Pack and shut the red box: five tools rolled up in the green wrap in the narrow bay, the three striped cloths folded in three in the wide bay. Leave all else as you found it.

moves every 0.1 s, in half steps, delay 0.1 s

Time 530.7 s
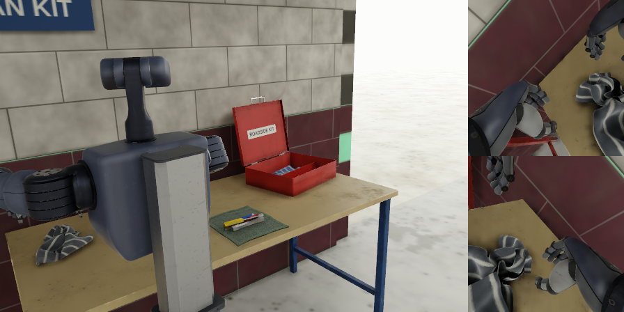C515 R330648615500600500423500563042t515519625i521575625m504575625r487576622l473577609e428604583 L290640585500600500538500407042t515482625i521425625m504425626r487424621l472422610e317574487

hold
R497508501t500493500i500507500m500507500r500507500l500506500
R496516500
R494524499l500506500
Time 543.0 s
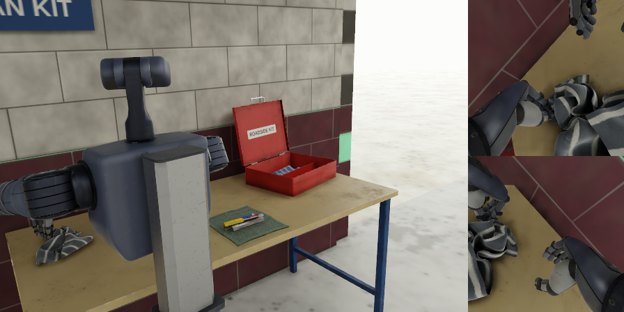C515 R345654625500600500423500564045t515517624i521577626m504577625r487577621l473579609e443602595 L306666599501600500533500405000t515460626i521446626m504452626r487448622l472449609e329590503

Lt502482493i499511496m501505497
Lt503471487i498517493m501508496
Lt505466483i497520491m501509495
hold
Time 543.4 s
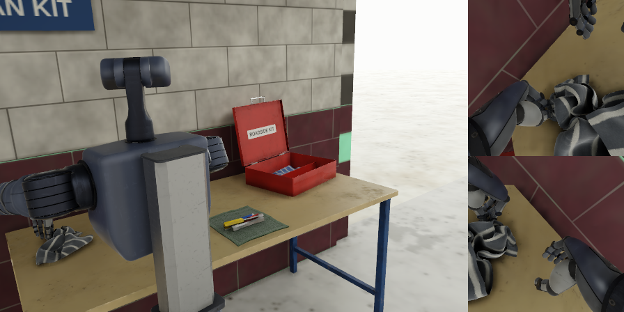C515 R345654625500600500423500564045t515517624i521577626m504577625r487577621l473579609e443602595 L306666599501600500533500405000t514457625i523446627m505453626r487453622l473451609e329590503

hold
Lt503473485
Li495516492
hold
hold
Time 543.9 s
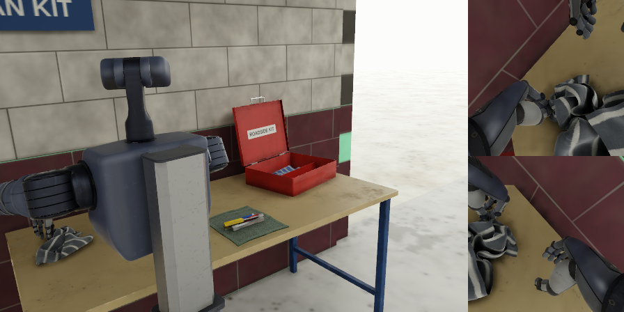C515 R345654625500600500423500564045t515517624i521577626m504577625r487577621l473579609e443602595 L306666599501600500533500405000t516453623i523449626m507451626r487453622l473451609e329590503

Li498519491
hold
hold
Li496517492
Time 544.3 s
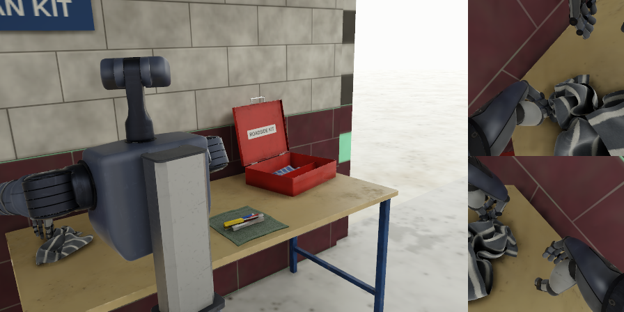C515 R345654625500600500423500564045t515517624i521577626m504577625r487577621l473579609e443602595 L306666599501600500533500405000t516452623i523449626m507451626r487453622l473451609e329590503

L500498500t503474486
L498492499
L496486495
L494478494i498519491
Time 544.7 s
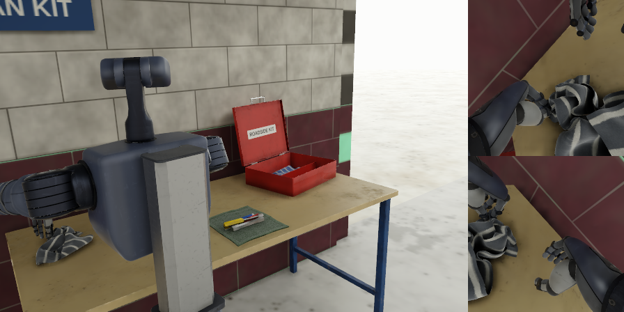C515 R345654625500600500423500564045t515517624i521577626m504577625r487577621l473579609e443602595 L306665599501600500533500405000t515453623i521447626m507451626r487453622l473451609e329590502

L492474493
L492474493
L491474492i497518492
L489474491500498500500
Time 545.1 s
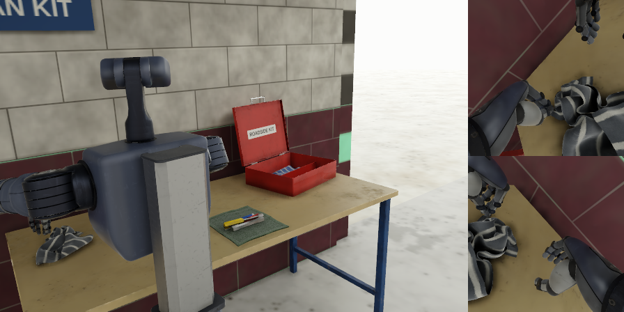C515 R345654625500600500423500564045t515517624i521577626m504577625r487577621l473579609e443602595 L304660597500600500533500405000t516452623i523448626m507451626r487453622l473451609e327587500

L487478490
L488482488500498500500t501491496i499510496m497502497r500496500l500496500
L487482490
L492486493500498500500t501493497i500509497m498501498
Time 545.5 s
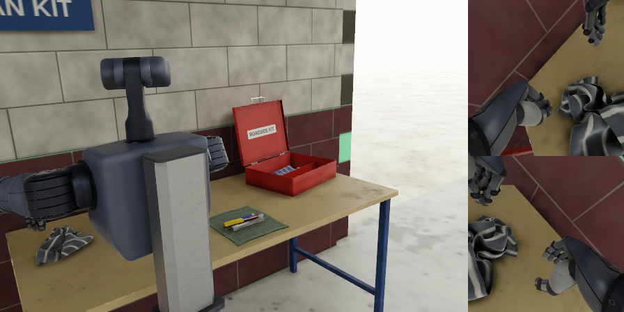C515 R345654625500600500423500564045t515517624i521577626m504577625r487577621l473579609e443602595 L301655595500600500534500406000t514453623i521447626m505451626r487451621l473449609e324584497

L496492495i500508497e497488498
Lt501500500i500505499m499500500
L498498499t501502500i500503499
R500500500 Lt500502500m500499500
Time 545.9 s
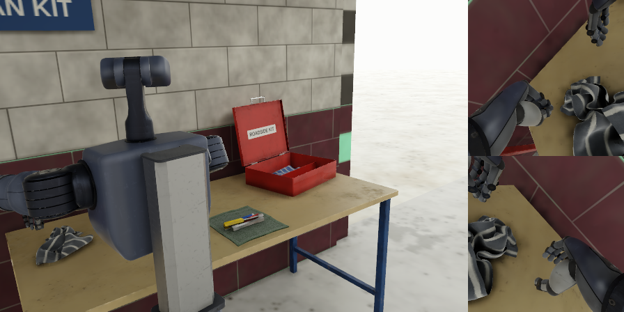C515 R345653625499600500423500564045t515517624i521577626m504577625r487577621l473579609e443601595 L300654594500600500535500406000t514453623i522447626m503450625r487449622l473448609e323582496

hold
hold
L503502502l500499500
L507504504t500509501i501494501m499492502r500492501l498492502
L509506505502502501500t500524502i501480502m499481502r500482501l498482502
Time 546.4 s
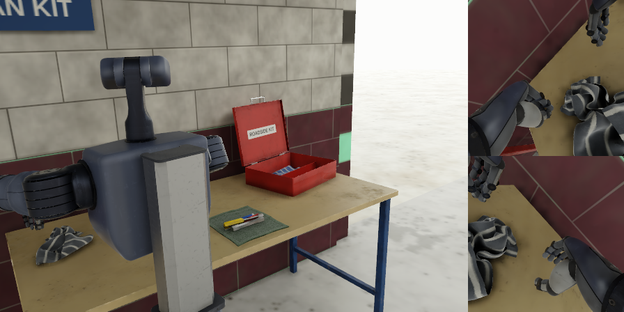C515 R345654625500600500423500564045t515517624i521577626m504577625r487577621l473579609e443601595 L301654594500600500535500406000t514454623i522448626m503449625r487449622l473447609e323582497

L508504507t501526501i500473501m499476501r500473500l500474500
L509504505t500525500m501477500r501481499l501482499
L509506505i499488498m501487498l501489499
L509506505500502500500t500508500m501494499r500494500l501494499
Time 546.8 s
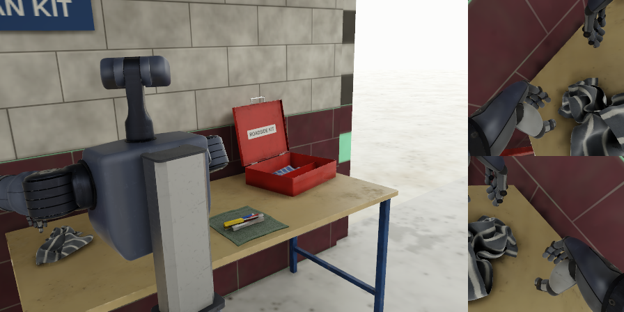C515 R345653625500600500423500564045t515517624i521577626m504577625r487577621l473579609e443601595 L302655596500600501534501406043t514481624i523422628m502424627r487424622l472422610e324582497

L509506505t501502500i499498499
L509506505
L507506504
L504508505t500499500i499501499m501500499
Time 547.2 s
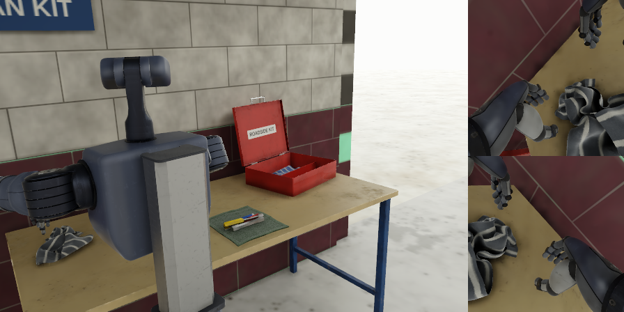C515 R345653625500600500423500564045t515517624i521577626m504577625r487577621l473579609e443601595 L304656597500600501533501406055t515489624i522418626m503418626r488418622l472417609e325583499

L504508505
L507508504
L507508504
L503510502
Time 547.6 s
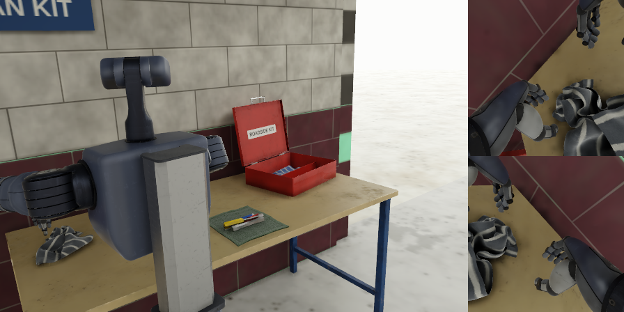C515 R345653625500600500423500564045t515517624i521577626m504577625r487577621l473579609e443601595 L305658598500600501533501406054t515488624i521419625m504418625r488418622l472416609e326585500

L502510501
L502514501
L502518501
L500518500
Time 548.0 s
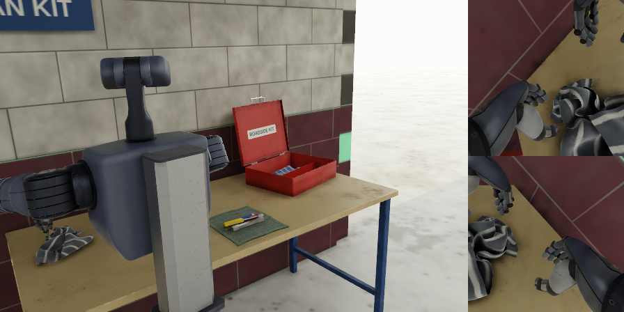C515 R345653625500600500423500564045t515517624i521577626m504577625r487577621l473579609e443601595 L306660598500600501533501406054t515488624i521419625m504418625r488418622l472416609e327586501

L500518500
L503520499
L503520499
L502516501
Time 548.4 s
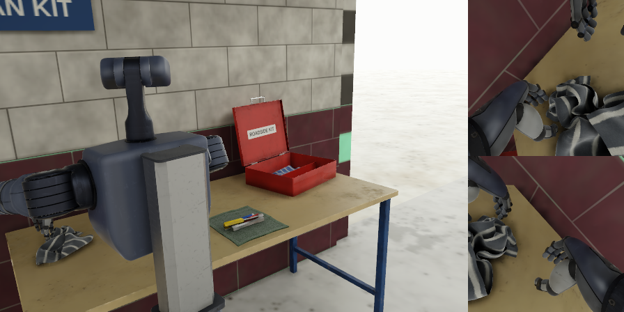C515 R345653625500600500423500564045t515517624i521577626m504577625r487577621l473579609e443601595 L306665598500600501533501406054t515488624i521419625m504418625r488418622l472416609e328589501

L501514503
L500512500
L500508500
hold
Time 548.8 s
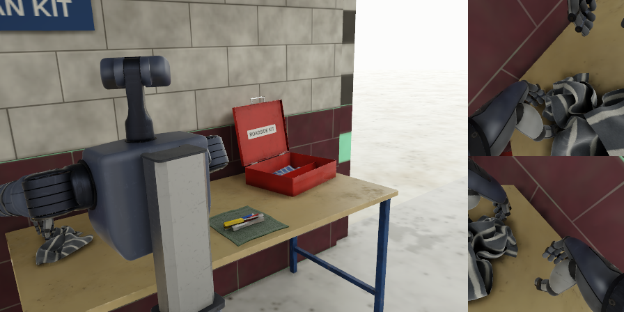C515 R345653626500600500423500564045t515517624i521577626m504577625r487577621l473579609e443601595 L306668599500600501533501406054t515488624i521419625m504418625r488418622l472416609e330591502

hold
hold
L500502500
L500506500
L501508498
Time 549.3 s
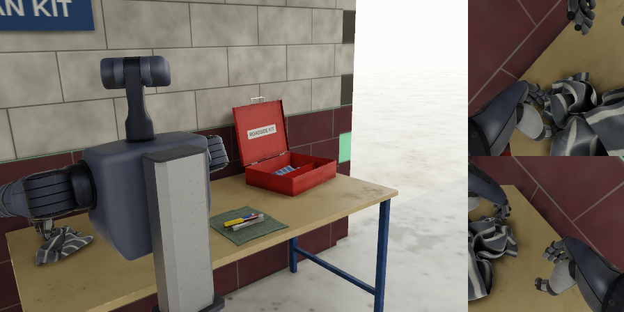C515 R345653625500600500423500564045t515517624i521577626m504577625r487577621l473579609e443601595 L306669599500600501533501406054t515488624i521419625m504418625r488418622l472416609e330592503

L501508498
L500510500
L500512500
hold
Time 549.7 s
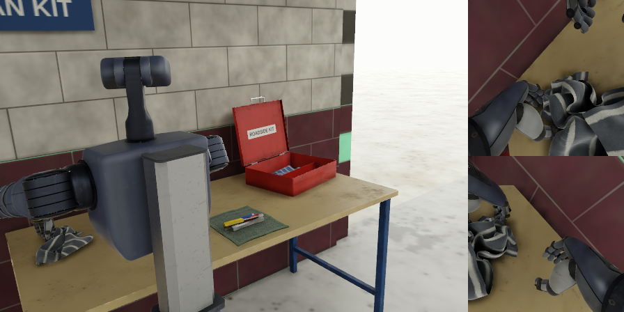C515 R345653625499600500423499564045t515517624i521577626m504577625r487577621l473579609e443601595 L306669599500600501533501406055t514488624i521419625m504418625r488418622l472416609e331593503

Lt501499501i501499501
L499514497t501496500i500502500r500506500l500506500
Lt501490500i500505500m500502500
L501514498t501484498i500508499m500504499l500504500
Lt501482498i500508500m500504500r500502500
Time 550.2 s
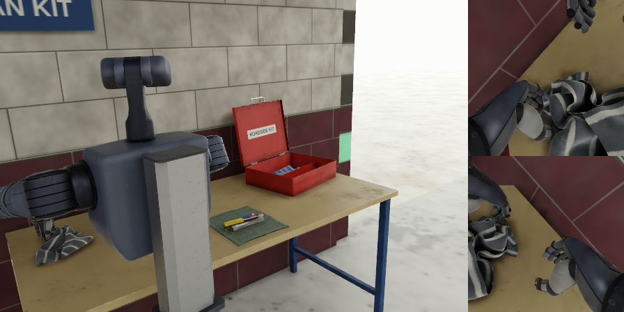C515 R345653625499600500423499564045t515517624i521577626m504577625r487577621l473579609e443601595 L306669599500600501533501406053t515488624i521421625m504419625r488422622l472421609e331593503

L500512500t502481497i500509499m500506500r500503500l500503500
L499512497t500508502i500497501m500501501r500498500l500498500
Lt499511502i500496501m500501501r500499500l500499500
hold
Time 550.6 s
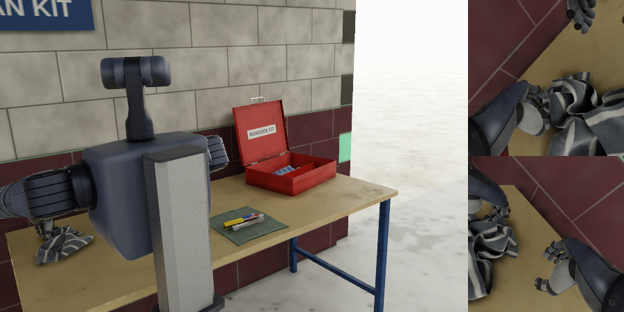C515 R345653625499600500423500564045t515517624i521577626m504577625r487577621l473579609e443601595 L306670599500600502533502406029t516471623i521429624m504425625r488425622l472423609e331593503

L500514496i501499501m500503500r500503500l500503500
Lt499506501
Lt500500501i500501500m500501500r500507500l500506500
Lt500490499i500505499m500502499l500505500
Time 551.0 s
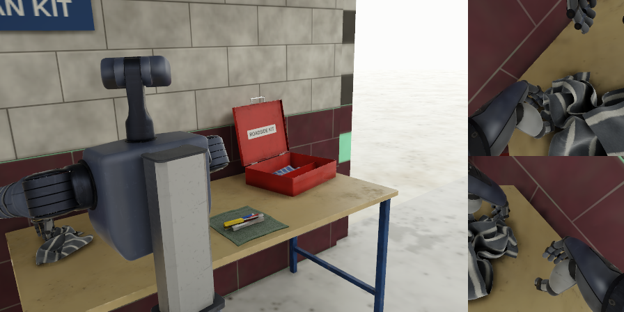C515 R345653625499600500423499564045t515517624i521577626m504577625r487577621l473579609e443601595 L306669599500600502533502406037t515478624i521426626m504426625r488426622l472424609e331593503

Lt501482496i500509498m500505499l500504500
Li500509498m500505499r500502500l500503500
Lm500504499r500503500l500503500
Lt500498500i500503500m500503500r500504500l500504500
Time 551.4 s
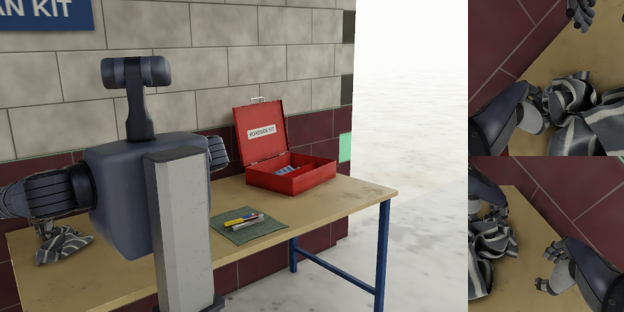C515 R345653625499600500423499564045t515517624i521577626m504577625r487577621l473579609e443601595 L306670599500600501533501406016t516464621i521434624m504430624r488431622l472429609e331593503

Lt500498500i500503500m500503500
L500512496t500499500r500503500l500503500
L500514496t500494499i500504500m500504500
Lr500502500l500502500
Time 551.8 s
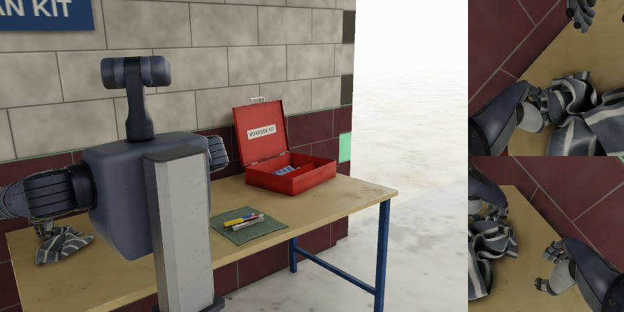C515 R345653625499600500423499564045t515517624i521577626m504577625r487577621l473579609e443601595 L306670599500600502533502406010t516461621i521438623m504434624r488435622l472434609e331593503

Lt501489496i500506499m500505499r500502500l500502500
Lt501492497r500503500l501503500
L500516496t501491496i499506498m500504499r500503500l501503500
Lt501491497i499506499
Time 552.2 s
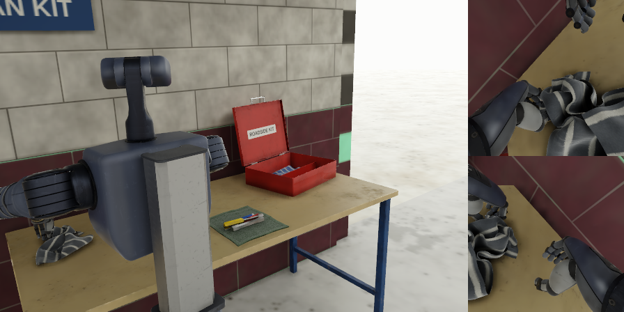C515 R345653625499600500423499564045t515517624i521577626m504577625r487577621l473579609e443601595 L306670599500600502533502406002t517457620i521441623m504438623r488438622l472436609e331593503

Lt501486494i499509498m500504499
L499514495t502484493i500511497m500505499r500501500l500501500
Lt502483492i500512497m500506499r500502500l500502500
L499516495t502482491i500512496
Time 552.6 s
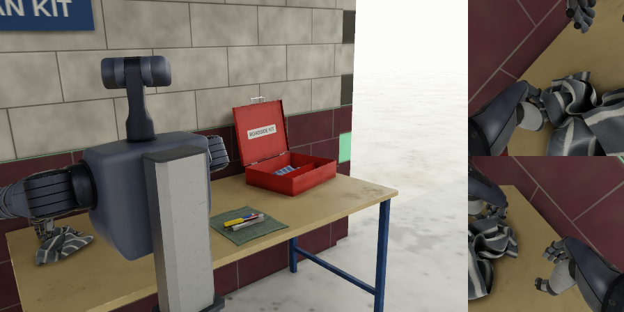C515 R345653625499600500423499564045t515517624i521577626m504577625r487577621l473579609e443601595 L306670599500600502533502406000t516456621i521441624m504440624r488441622l473439609e331593503

Lt502481491i499513496m500506498r500502500l500502500
Lr500502500l500502500
Lt502480491
L499516495i500514495m500506498r500502500l500502500
hold
Lt502479490i499515495
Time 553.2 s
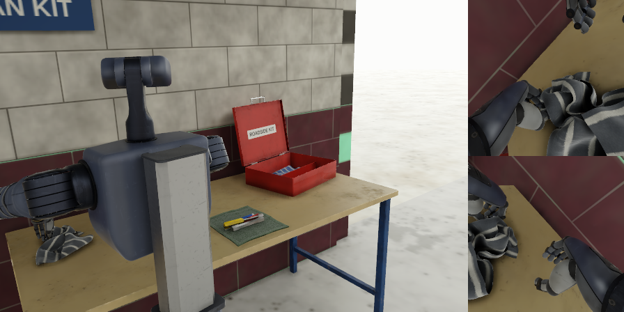C515 R345653625499600500423499564045t515517624i521577626m504577625r487577621l473579609e443601595 L306670599500600502533502406000t516456621i521441624m504442624r488444622l473443609e331593503

L500514496l500501500
Lm501507497r500501500
Lt503478489i500516494l500501500
hold
Lr500501500
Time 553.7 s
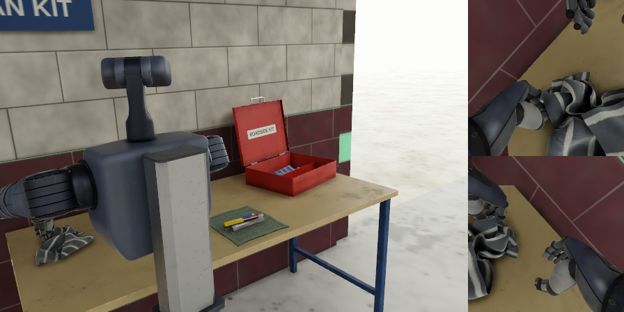C515 R345653625499600500423499564045t515517624i521577626m504577625r487577621l473579609e443601595 L307670599500600502533502406000t516456622i520441625m504443624r488446622l473444609e331593503

L499510495
L497502493
L493492491
L493478491498502499500
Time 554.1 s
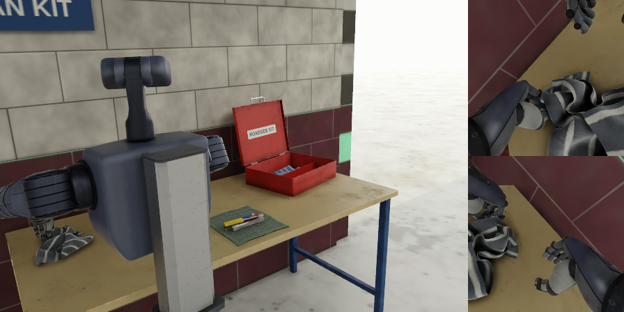C515 R345653625499600500423500564045t515517624i521577626m504577625r487577621l473579609e443601595 L306669599500600501533501406000t516456622i521441625m504443624r488446622l473444609e330593503

L493466491
L493462491
L490468489497500501500
L485474486
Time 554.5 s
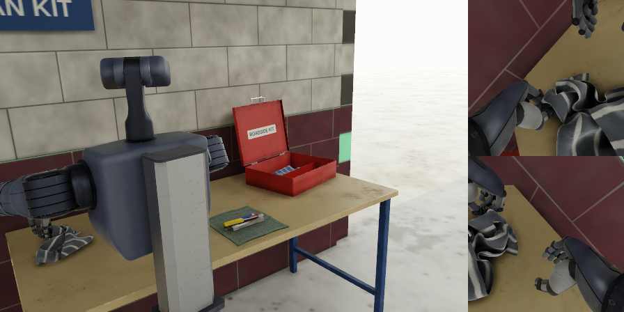C515 R345653625500600500423500564045t515517624i521577626m504577625r487577621l473579609e443601595 L305663597500600501532501405000t516456622i521441625m504443624r488446622l473444609e327589500

L481476484500498500500
L480476483
L478476482500496500500
L478478482
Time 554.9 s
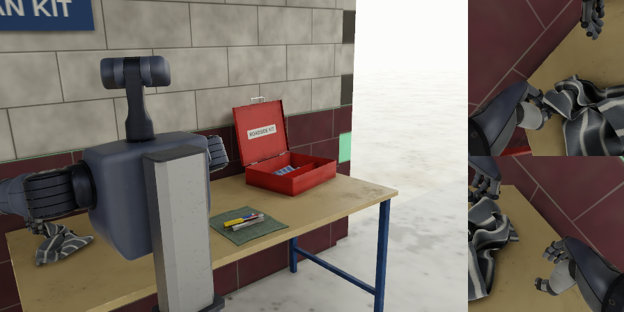C515 R345653626500600500423500564045t515517624i521577626m504577625r487577621l473579609e443601595 L301658594500600500533500406000t516456622i521441625m504443624r488446622l473444609e324586496

L480478483500498500500
L481478482500498500500
L481478482500498500500e488482481
L481480484500498500500e490482489
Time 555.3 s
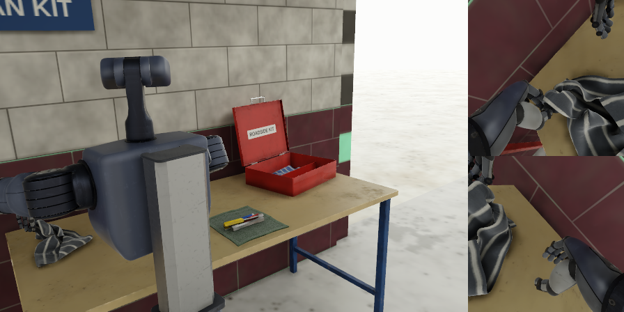C515 R345653626500600500423500564045t515517624i521577626m504577625r487577621l473579609e443601595 L296653590500600500535500406000t516456622i521441625m504443624r488446622l473444609e321583492

L486484489
L491490492500498500500
L494494494
hold
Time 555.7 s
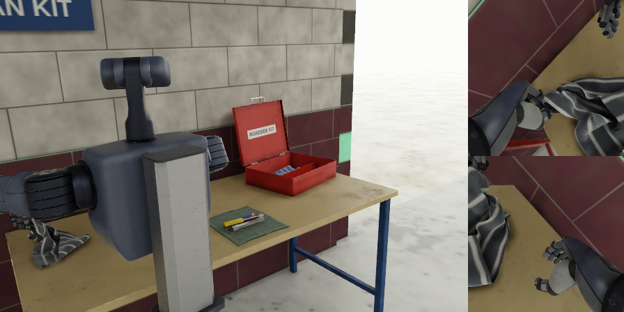C515 R345653625500600500423500564045t515517624i521577626m504577625r487577621l473579609e443602595 L293650587500600500536500407000t516456622i521441625m504443624r488446622l473444609e319580489

L500498500
hold
hold
hold
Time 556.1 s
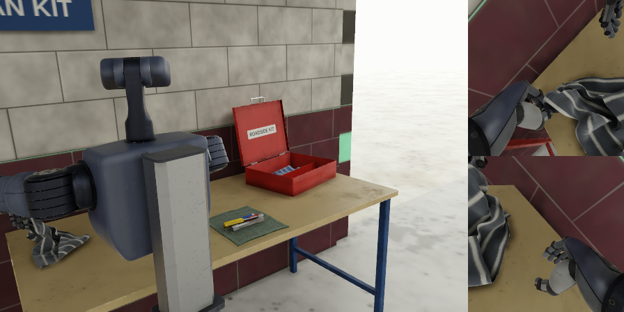C515 R345653625500600500423500564045t515517624i521577626m504577625r487577621l473579609e443601596 L292649587500600500537500407000t516456622i521441625m504443624r488446622l473444609e319580489

R504494498 L505490499
R510486494497500501500 L512478495
R514480492496500502500 L517466494503498499500
R517478491496502502500e522492513 L519458495504498500500
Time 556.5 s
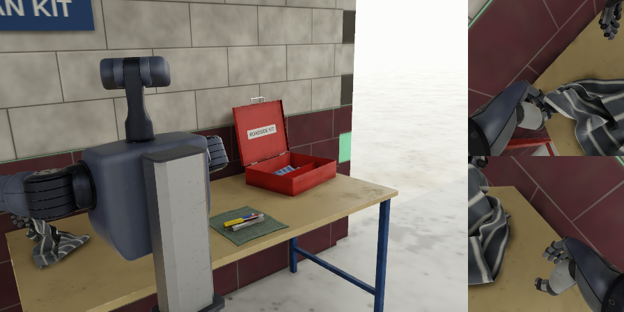C515 R346652625499600499423500564045t515517624i521577626m504577625r487577621l473579609e445601596 L294646587500600500537500407000t516456622i521441625m504443624r488446622l473444609e318579488

R517478491496502502500 L520456493
R517476491495500504500 L520456493502500501500
R517476491495500504500 L520456493503498502500l500501500
R517476491496502502500 L521456496
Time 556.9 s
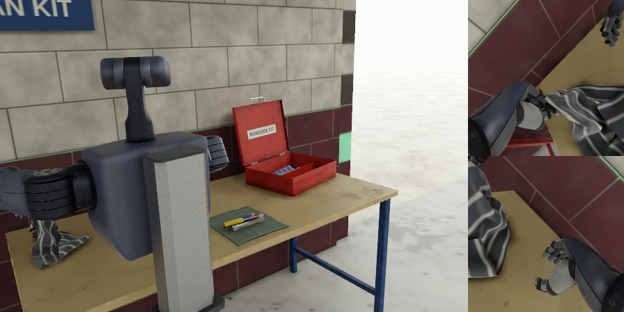C515 R349647623496600496424500565045t515517624i521577626m504577625r487577621l473579609e450600599 L298637585499600503538503407000t516456622i521441625m504443624r488446622l472444609e316573484

R515476490496502502500 L522456494503498499500
R517478491496502502500 L522456494e497470486
R517478491495500504500 L520458493502500501500
R517476491495500504500 L520456493503500502500
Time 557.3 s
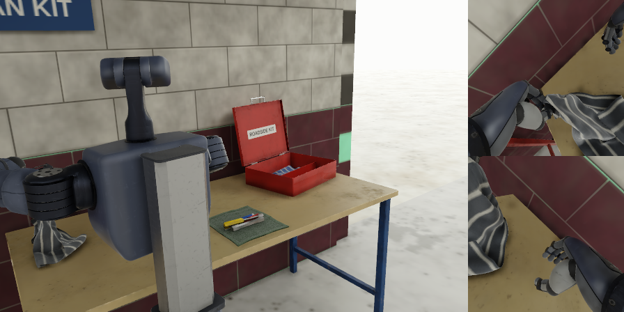C515 R353642621494600494425500566045t515517624i521577626m504577625r487577621l473579609e454599601 L303627584498600505539505408000t516456622i521441625m504443624r488446622l472445609e315568480

R517476491496502502500 L522456494504498500500
R517476491496502502500 L520456493
R515476490495500504500 L518458492503500502500
R517478491495500504500 L520458493503500502500
